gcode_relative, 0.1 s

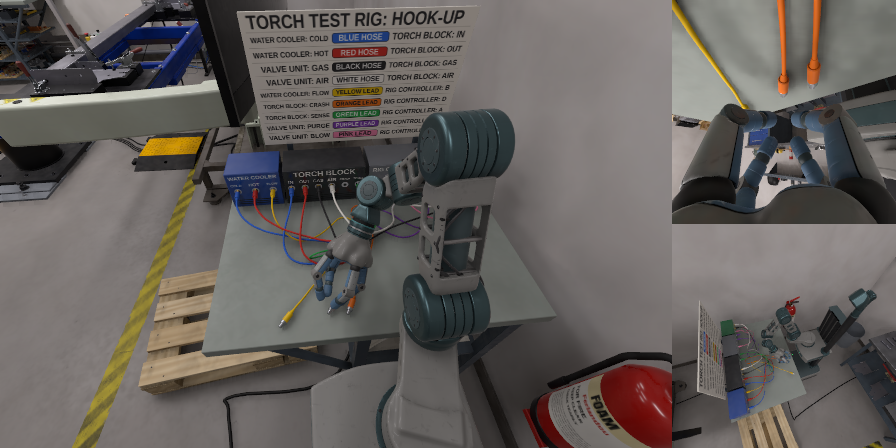R 329 134 75, -57 44 -70, -82 -26 51, 33, tips 0 -26 157, 26 0 157, 0 26 157, -26 0 157. Base. Head -6 49. Camera 18 155 687, 66 -7 -75, -10 -100 0

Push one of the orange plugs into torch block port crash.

G91 G1 X2.8 Y-2.2 Z-5.9 A0.0 B0.0 C0.0 S33.9
